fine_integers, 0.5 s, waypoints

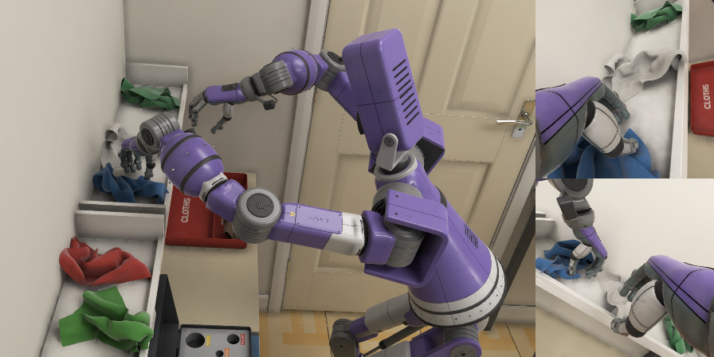R 583 -77 443, 37 8 -93, 90 20 37, 37, tips 15 21 124, 21 73 125, 4 73 125, -12 73 122. L 707 52 355, 4 -3 -100, -77 64 -5, 33, tips 15 -22 124, 21 -71 125, 4 -71 125, -13 -72 122. Base. Camera 242 1267 1305, 10 -80 -59, -98 -19 9
58282,-7716,44262,17942,22384,4336,3732,1524,2071,12404,2063,7317,12508,375,7289,12531,-1248,7329,12164,70750,5233,35523,-13216,28253,-728,3345,1505,-2242,12420,2101,-7095,12516,404,-7080,12508,-1271,-7169,12186,0,0,0

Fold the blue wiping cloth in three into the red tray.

58286,-7749,44249,17948,22383,4339,3734,1535,2054,12406,2060,7322,12505,377,7301,12456,-1245,7334,12161,70741,5162,34800,-13262,28331,-434,3302,1534,-2254,12436,2100,-7044,12589,377,-7026,12505,-1272,-7101,12110,7,-19,1
